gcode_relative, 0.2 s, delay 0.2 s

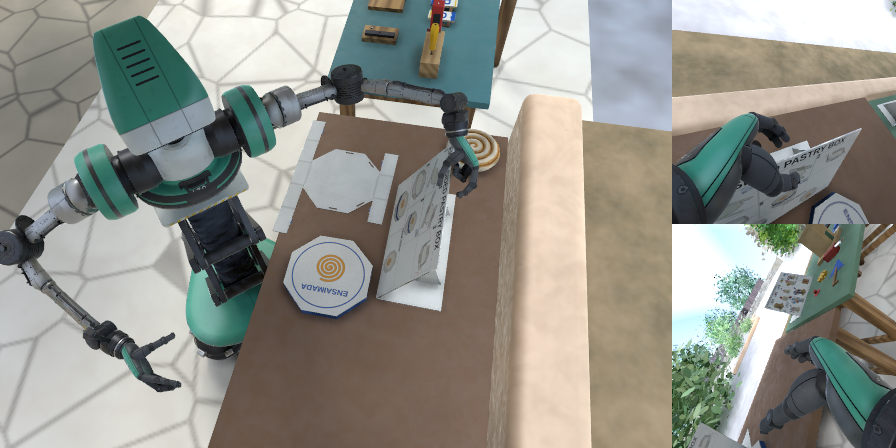R 479 -252 158, 35 93 11, 93 -33 -17, 96, tips 15 -12 123, 21 106 124, 4 106 125, -13 107 122, -28 104 102. L 473 588 289, 29 -74 -61, -74 -58 35, 47, tips 15 -16 124, 24 -78 125, 6 -77 125, -10 -40 66, -21 -39 60. Base. Camera 1043 -25 1405, -48 22 -85, 49 87 -5

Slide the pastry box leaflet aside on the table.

T2 G91 G1 X0.0 Y0.0 Z0.0 A0.0 B0.0 C0.0 S46.7
